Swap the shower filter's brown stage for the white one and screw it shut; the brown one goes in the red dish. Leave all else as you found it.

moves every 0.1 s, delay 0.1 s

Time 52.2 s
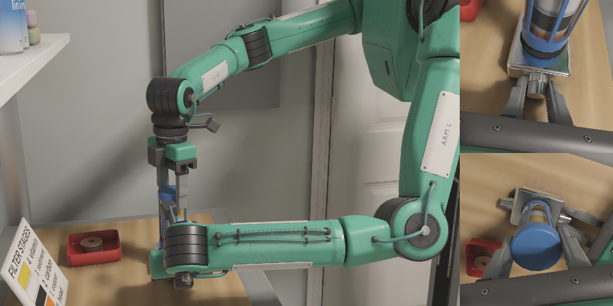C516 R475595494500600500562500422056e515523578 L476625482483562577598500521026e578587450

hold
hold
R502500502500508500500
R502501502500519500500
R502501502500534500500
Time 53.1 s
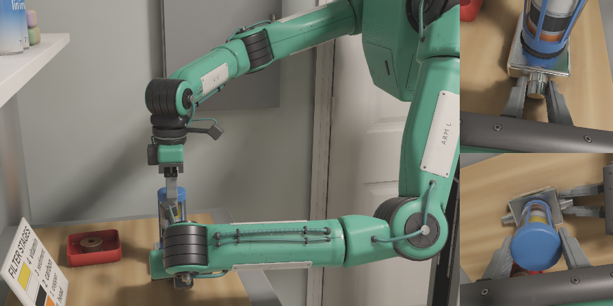C516 R475595494500600500502500400056e516525577 L476625482484562577598500521026e578587450

R502500502499557500500
R502500502499557500500
R502500502499557500500
R502500502498556501500e503510498
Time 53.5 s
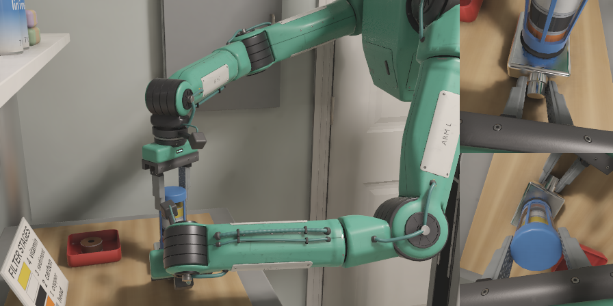C516 R475595494500600501429501430056e516527577 L476625482484562577598500521026e578587450

R502500502498557501500
R501500502498557501500
R501500502499556501500
R501500502499557501500
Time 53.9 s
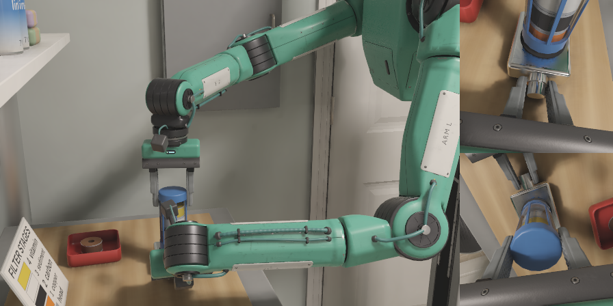C516 R475595494500600500400500502056e517530577 L476625482483562577598500521026e578587450

R501500502499556501500
R501500502500556501500
R501500502500557501500
R501500502500557501500
